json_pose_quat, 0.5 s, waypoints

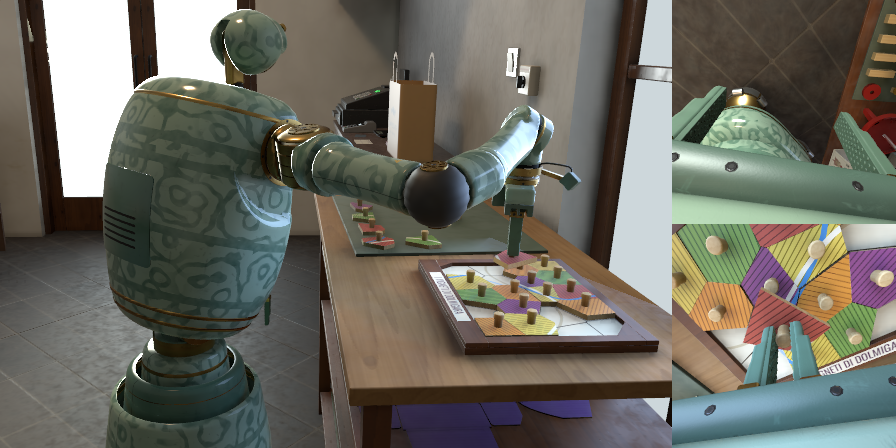R 370 -528 892, 1 1 -100, -85 -52 -1, 14. L 348 255 491, -1 0 -100, 65 -76 0, 110. Base. Camera -627 -1061 1243, 68 68 -28, 71 -71 2
{"right": {"position": [0.370, -0.528, 0.892], "rotation": [0.005, -0.871, 0.490, -0.001], "gripper": 0.014}, "left": {"position": [0.348, 0.255, 0.491], "rotation": [0.001, 0.939, 0.344, -0.004], "gripper": 0.110}, "base": [0.000, 0.000, 0.000]}

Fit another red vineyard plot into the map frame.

{"right": {"position": [0.291, -0.672, 0.887], "rotation": [0.003, -0.741, 0.671, -0.001], "gripper": 0.000}}
